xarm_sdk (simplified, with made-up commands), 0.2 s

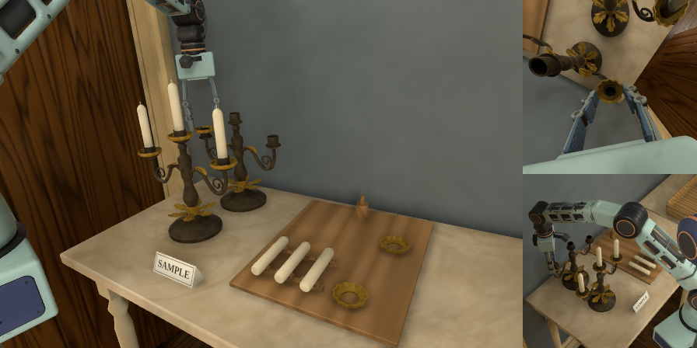R 590 291 223, 0 0 -100, -84 54 -1, 54. Camera 74 -523 428, 61 70 -37, 73 -68 -8
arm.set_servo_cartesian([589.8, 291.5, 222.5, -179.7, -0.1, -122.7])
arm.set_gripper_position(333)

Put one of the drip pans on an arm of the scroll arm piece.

arm.set_servo_cartesian([589.8, 291.5, 216.5, -179.7, -0.1, -122.7])
arm.set_gripper_position(278)
